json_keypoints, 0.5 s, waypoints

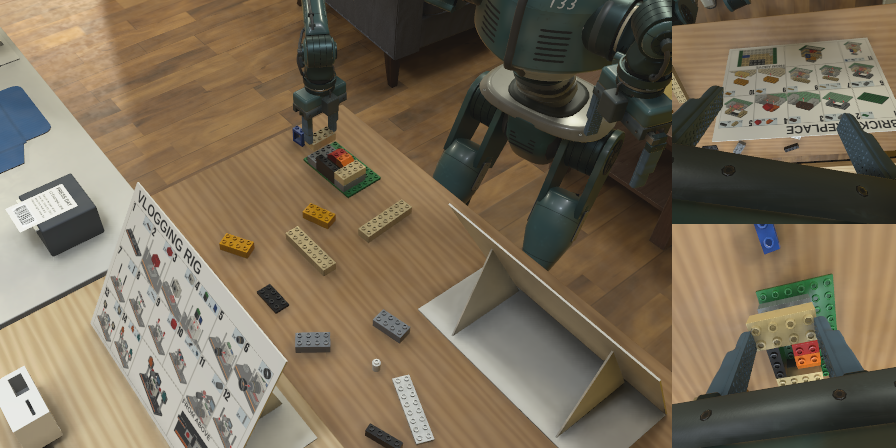R 308 -339 88, 0 0 -100, -99 16 0, 57. L 351 288 420, 0 0 -100, 50 87 0, 110. Base. Camera 1229 515 1144, -51 -45 -73, -66 75 0
{"right": {"points": [307.6, -338.4, 208.0, 345.8, -344.9, 88.2, 270.2, -332.8, 87.9]}, "left": {"points": [350.7, 288.3, 540.1, 383.2, 344.3, 420.0, 318.4, 231.6, 420.3]}, "base": [0.0, 0.0, 0.000]}

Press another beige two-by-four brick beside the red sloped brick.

{"right": {"points": [307.0, -334.8, 200.1, 340.0, -340.1, 80.2, 274.4, -329.7, 80.1]}, "left": {"points": [350.5, 288.1, 539.7, 383.0, 344.0, 419.6, 318.2, 231.3, 419.9]}, "base": [0.1, -0.1, 0.000]}
